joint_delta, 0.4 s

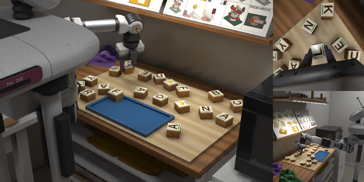R joints -62 109 92 93 89 89 -94, 790 199 933, 14 28 -95, 90 -44 0, 39. Torso joints 552. Base. Camera -408 -843 1624, 69 57 -45, 64 -77 0

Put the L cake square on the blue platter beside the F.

R411491433618489446756494 B500500500
